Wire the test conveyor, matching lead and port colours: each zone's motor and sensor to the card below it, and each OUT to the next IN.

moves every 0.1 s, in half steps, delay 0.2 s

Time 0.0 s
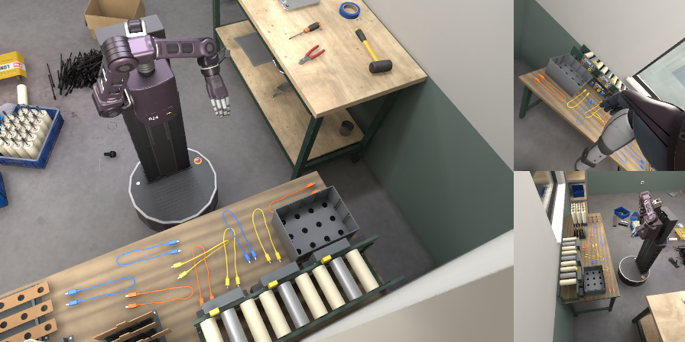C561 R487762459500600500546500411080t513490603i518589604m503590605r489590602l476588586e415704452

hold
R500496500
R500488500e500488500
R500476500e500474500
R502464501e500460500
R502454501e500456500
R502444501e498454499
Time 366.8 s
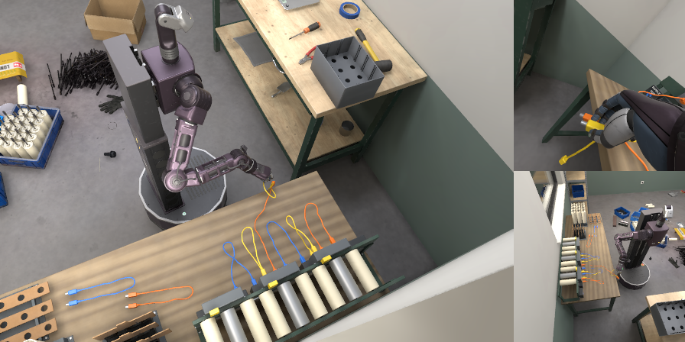C561 R535862441514599506598487485010t512528604i520551605m504551605r492535547l482535543e444820413

R512464475524520491500
R512464477525522489500
R512464477525520489500
R512462475523520487500
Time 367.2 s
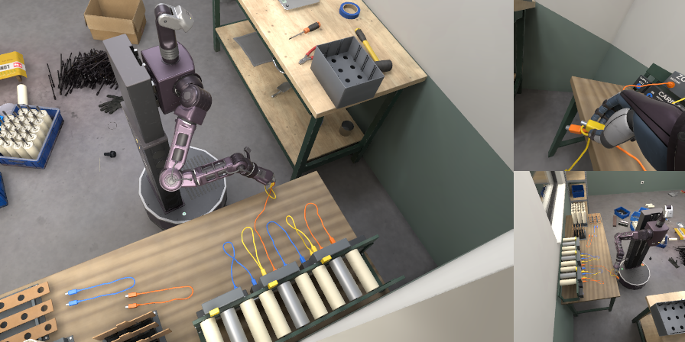C561 R538853435523595522593485467010t512528604i520551605m504551605r492535547l482535543e441819414

R511462472521520486500
R507454471521520486500
R506444468519520487500
R502438467515518486500e494508511
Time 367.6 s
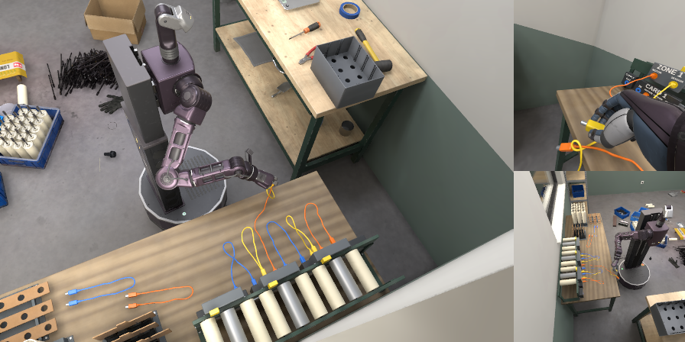C561 R540847430534588533587484453010t512528604i520551605m504551605r492535547l482535543e439820415

R502436467513516487500e498512512
R500434466511516487500
R501434465510516489500
R500436466511516487500
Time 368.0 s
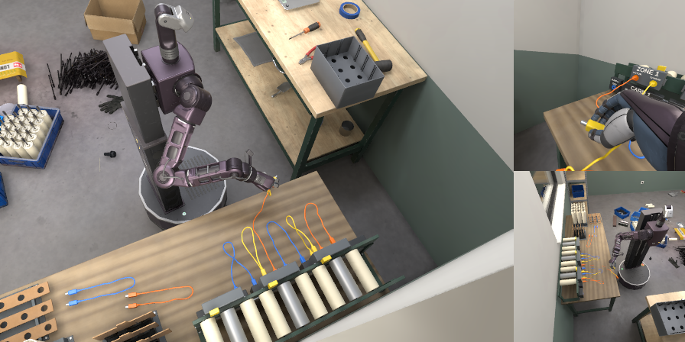C561 R541834423546580538579483441010t512529604i520551605m505551605r492535547l482535543e437822417

R500436466511516487500
R500436468509516486500i498489496r499501499
R502438469508514488500
R500446473508512490500
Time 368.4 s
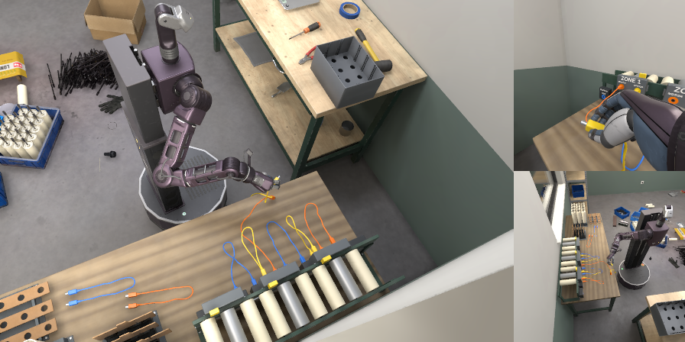C561 R541821415558572538570481431010t512529604i520551605m504551605r492535547l482535543e437821416

R501454477506510489500
R501464485503508490500
R501474490502506494500
R501486496501504498500
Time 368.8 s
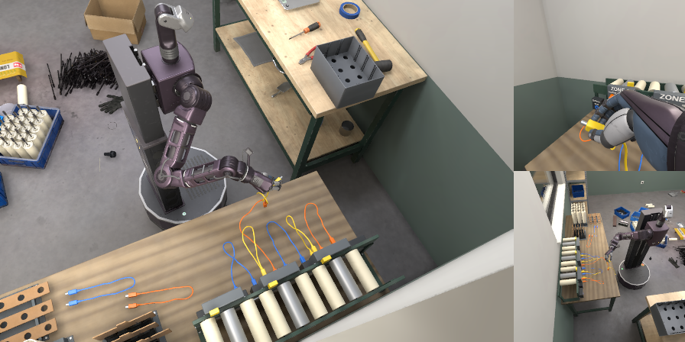C561 R542809409566565536562480424010t512528604i520551605m504551605r491536547l482535543e439820415

hold
hold
hold
hold
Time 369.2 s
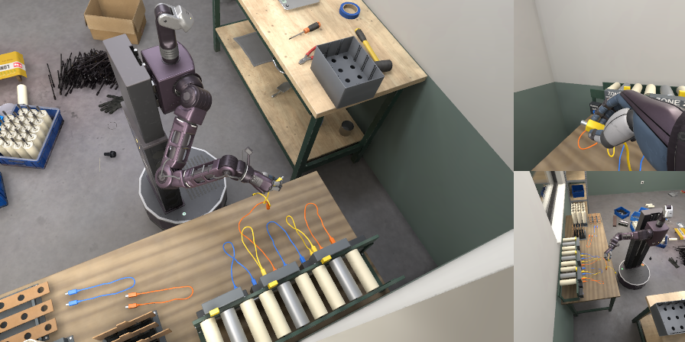C561 R542806407569563535559479422010t512529604i520551605m504551605r491536547l482535543e440820414

hold
hold
hold
hold
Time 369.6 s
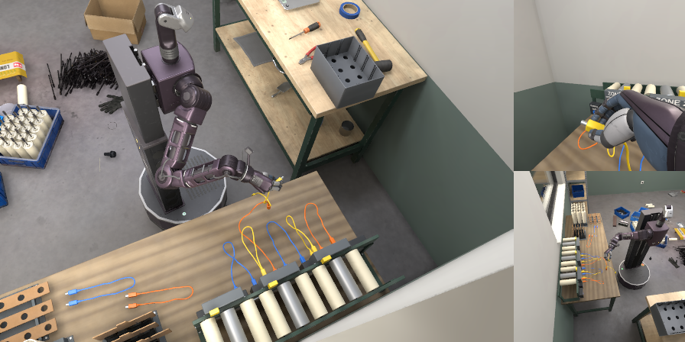C561 R542806407569563535559479422010t512529604i520551605m504551605r491536547l482535543e440820414

hold
hold
hold
R511496510
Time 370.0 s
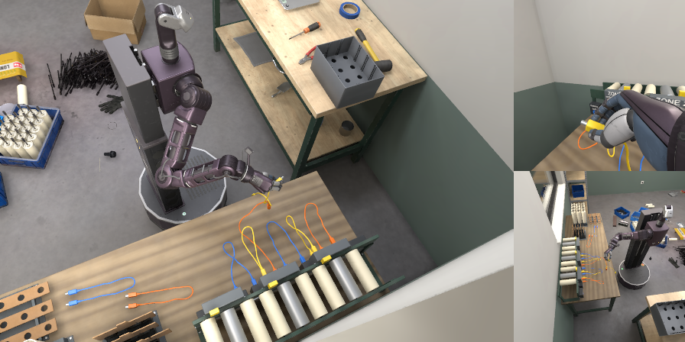C561 R542806407569563535559479422010t512529604i520551605m504551605r491536547l482535543e440820414

R522494518501500503500
R536492526503502505500
R543490531502502507500
R553486538501500509500e566478471
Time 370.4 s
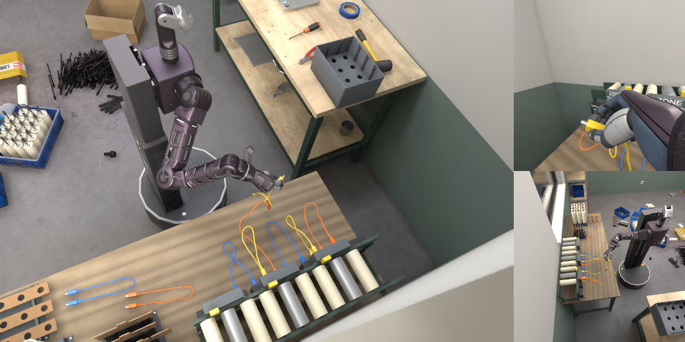C561 R544805409568564535559480422010t512529604i520551605m504551605r491536547l482535543e445819412

R560486543501500511500e575470470
R563486546501500511500e582468474
R563486546501500509500e581466478
R562488548501500509500e574446474
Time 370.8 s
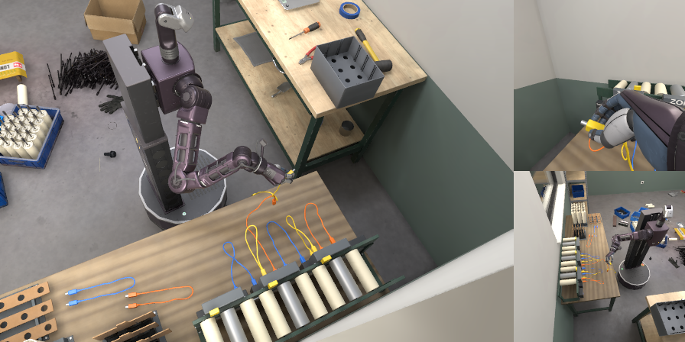C561 R554803415565567536559485421010t512529604i520551605m504551605r491536547l482535543e455816408

R562492550501500509500e571442477
R559496551502500507500e571448487
R559498553502498507500e572460498
R558500555502498507500e569456501
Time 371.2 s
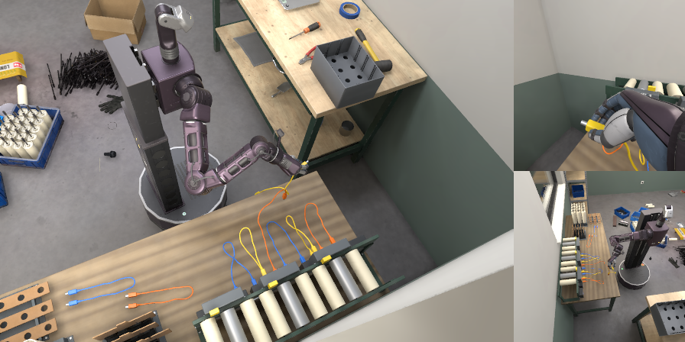C561 R567801425561570537560489421010t512529604i520551605m504551605r491536547l482535543e471806403

R556500554500498506500
R554502553500498506500
R556502554501496504500
R555502556501496504500
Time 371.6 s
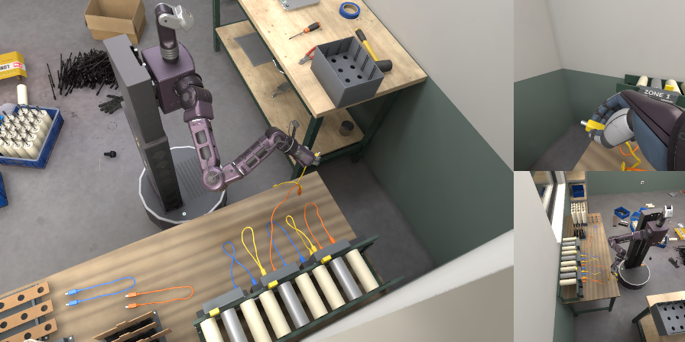C561 R579802435557573538562494421010t512529604i520551605m504551605r491536547l482535543e486797403

R555502556500496506500
R552502553502498507500
R549500550503498505500
R543500543501498504500
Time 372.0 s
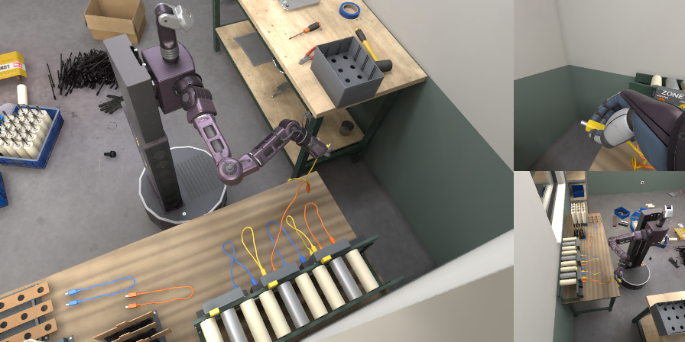C561 R591802446553575540564496423010t512529604i520551605m504551605r491536547l482535543e499785406

R534500536
R527500528499498502500
R518500521501498503500
R509498511
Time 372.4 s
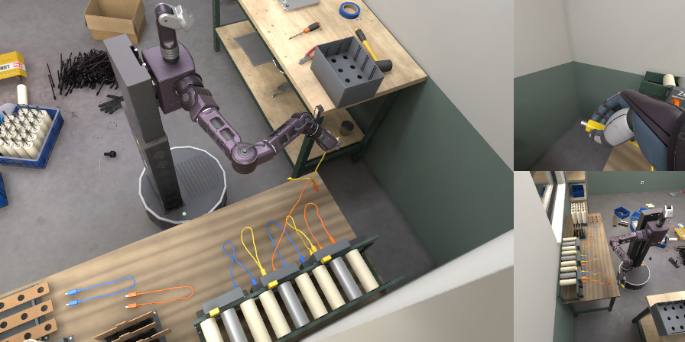C561 R600803454550576541565499424010t512529604i520551605m504551605r491536547l482535543e510772412

hold
hold
hold
hold
